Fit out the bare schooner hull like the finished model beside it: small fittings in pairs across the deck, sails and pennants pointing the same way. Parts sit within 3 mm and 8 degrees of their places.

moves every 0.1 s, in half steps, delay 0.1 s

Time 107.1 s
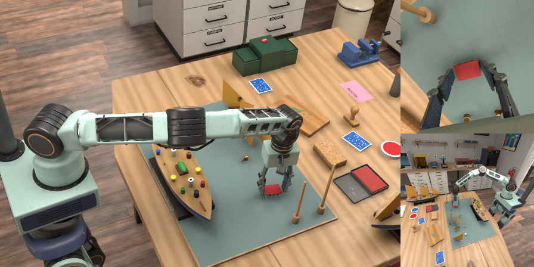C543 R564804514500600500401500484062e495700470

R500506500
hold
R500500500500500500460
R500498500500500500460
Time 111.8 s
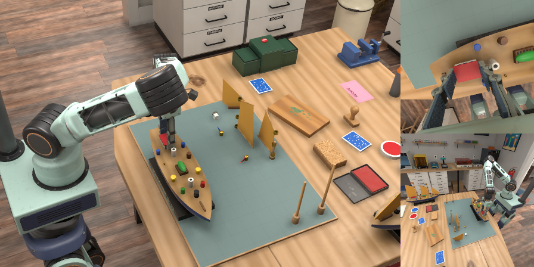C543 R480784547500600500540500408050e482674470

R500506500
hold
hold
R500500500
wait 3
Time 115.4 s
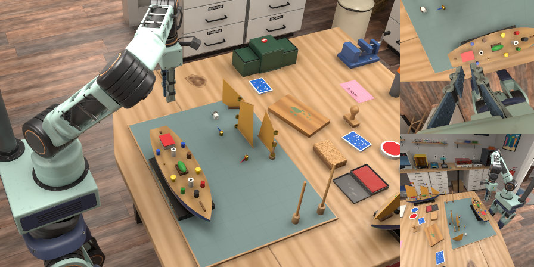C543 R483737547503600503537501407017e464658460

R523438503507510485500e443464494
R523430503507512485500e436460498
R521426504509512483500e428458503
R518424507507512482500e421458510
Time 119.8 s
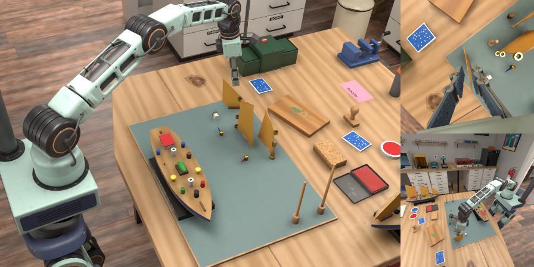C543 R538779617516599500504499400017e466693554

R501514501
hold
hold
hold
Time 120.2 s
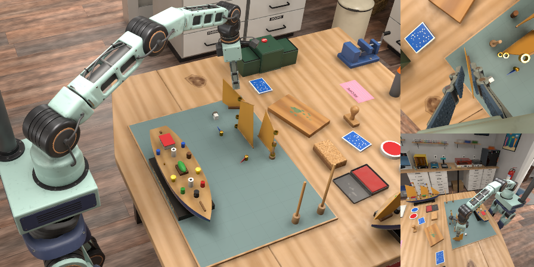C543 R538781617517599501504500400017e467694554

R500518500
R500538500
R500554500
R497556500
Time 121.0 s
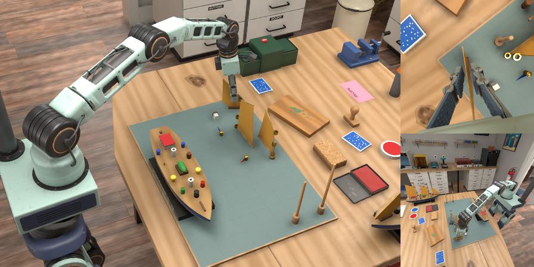C543 R538796617517599501504500400017e468700556

hold
R500498500500500500483
hold
hold
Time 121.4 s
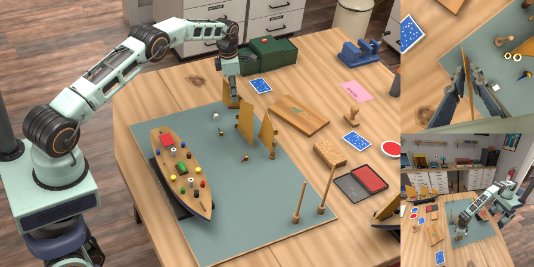C543 R538796616517599501504500400010e468700556

hold
hold
hold
hold
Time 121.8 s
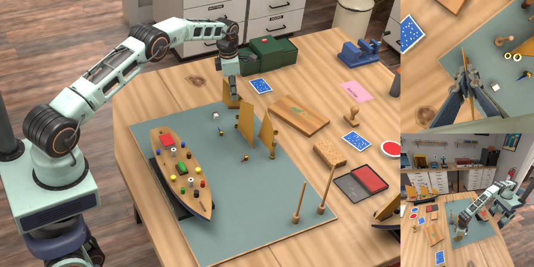C543 R538796617517599501504500400000e468700556

hold
R499482499500502500500
R492460491500504500500
R473448467500510500500
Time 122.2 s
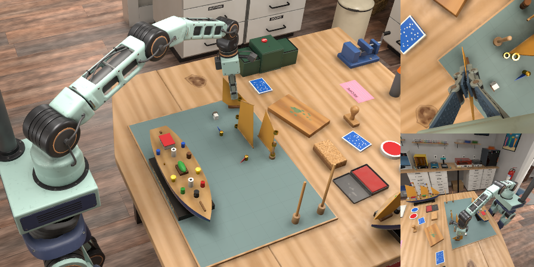C543 R538794616517599500503500400000e468700555

R454454439500516500500
R443462422499522501500
R439472415499524501500
R442480412499526501500
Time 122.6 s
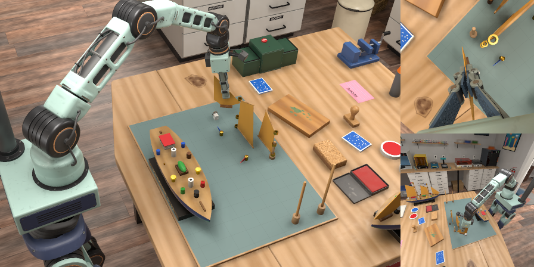C543 R528784603517598499490501401000e460678550

R449480408497526503500
R457480405497526503500
R466480402497526503500
R476478395499526501500
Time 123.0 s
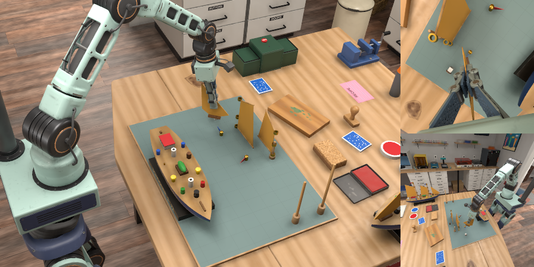C543 R517779583517599496471501404000e451661541

R486478394499528501500
R490478395499528501500
R493478398499526501500
R493478398499526501500
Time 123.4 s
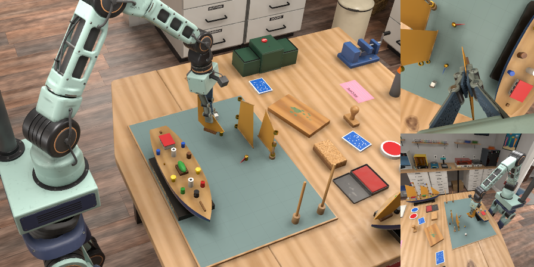C543 R513774560515599493452501412000e445651530

R493478395499526501500
R494478394499526501500
R493478395497526500500
R493478398497526500500
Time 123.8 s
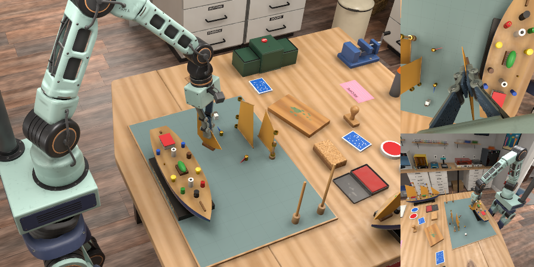C543 R512769537513599490436501423000e440644519

R494476397499526501500
R494476397499526501500
R494478394499528501500
R493480395497526500500
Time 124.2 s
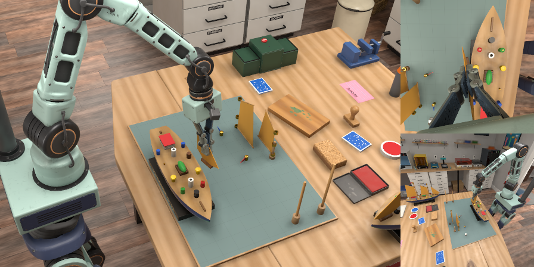C543 R510764514511599487422501438000e436640510

R493484398497526500500
R493498401499526501500
R494516408499524501500
R496536436499516499500
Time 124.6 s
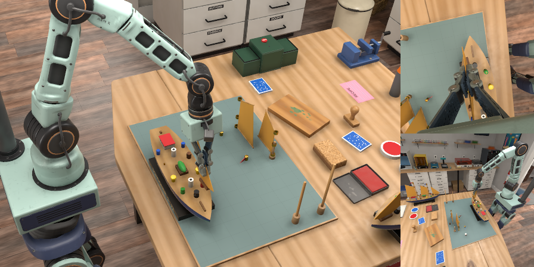C543 R508762491507599485411500455000e434638502

R498546466499508499500
R499538487
R500526497
R500512500
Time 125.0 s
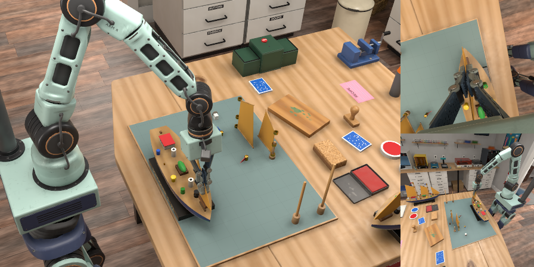C543 R508771484507599484408500460000e440640504

hold
R500500503
hold
hold
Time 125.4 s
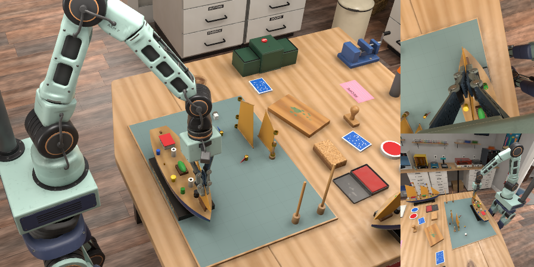C543 R508772485507599484408500460000e441641504

hold
R499504499
R497510500501500501500
R499514501
R500514500
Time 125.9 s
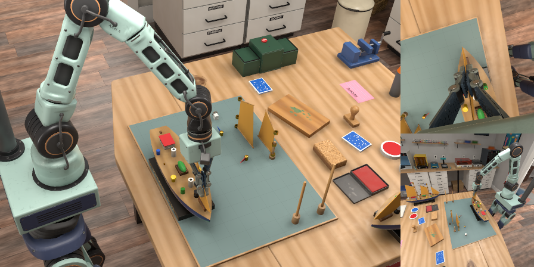C543 R507773485506599485408500460000e442641504

R500512500
R500510500
R500506500
hold
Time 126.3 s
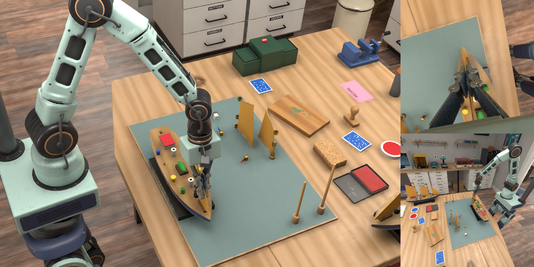C543 R507775485507599485408500460000e444642505

hold
R500500500
hold
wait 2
R500500500500500500510
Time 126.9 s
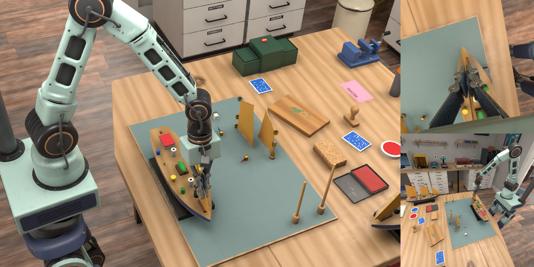C543 R507775485506599485408500460000e444642505

hold
hold
hold
R500494500
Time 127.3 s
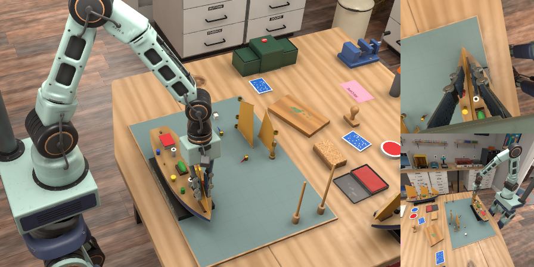C543 R507775485506599485408500460016e444642505

R500478500
R501458499
R500436500
R500430500
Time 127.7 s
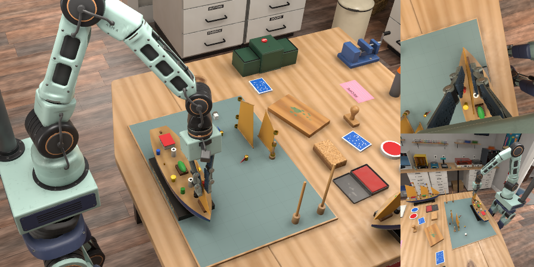C543 R507769485507599485408500460016e440640503

R501442499
R514462500
R538480502500502500500
R565490503
